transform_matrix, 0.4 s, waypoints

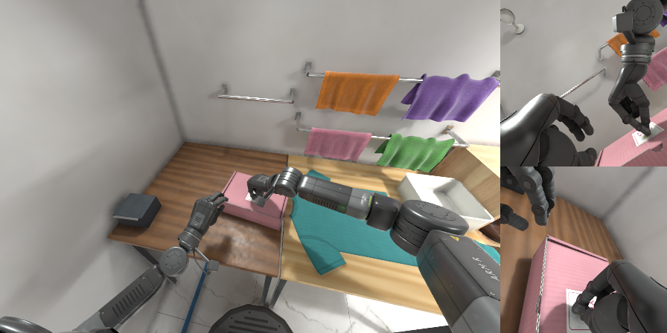R 509 57 857, 8 10 -99, 61 78 13, 0, tips 9 48 121, 21 44 123, 6 44 69, -10 40 62, -22 40 56. L 426 160 908, 82 -24 -52, -49 15 -86, 15, tips 15 -31 124, 24 -62 125, 6 -62 125, -10 -40 66, -22 -39 59. Base. Head 8 42. Camera 82 13 1426, 72 10 -68, 14 -99 0
right matrix: -0.789 0.609 0.080 0.509 0.614 0.783 0.102 0.057 -0.001 0.129 -0.992 0.857; gripper: 0.000; thumb: 0.009 0.048 0.121; index: 0.021 0.044 0.123; middle: 0.006 0.044 0.069; ring: -0.010 0.040 0.062; little: -0.022 0.040 0.056
left matrix: -0.282 -0.493 0.823 0.426 -0.959 0.148 -0.240 0.160 -0.003 -0.857 -0.515 0.908; gripper: 0.015; thumb: 0.015 -0.031 0.124; index: 0.024 -0.062 0.125; middle: 0.006 -0.062 0.125; ring: -0.010 -0.040 0.066; little: -0.022 -0.039 0.059
base: 0.000 0.000 0.000
head: 0.140 0.735

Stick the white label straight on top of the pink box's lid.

right matrix: -0.791 0.606 0.084 0.509 0.611 0.784 0.109 0.059 0.000 0.137 -0.991 0.849; thumb: 0.012 0.053 0.119; index: 0.022 0.041 0.122; middle: 0.007 0.044 0.068; ring: -0.010 0.041 0.060; little: -0.021 0.040 0.055
left matrix: -0.276 -0.495 0.824 0.426 -0.961 0.145 -0.234 0.160 -0.003 -0.856 -0.516 0.909; gripper: 0.016; index: 0.024 -0.061 0.125; little: -0.021 -0.039 0.059
base: 0.001 0.001 0.000
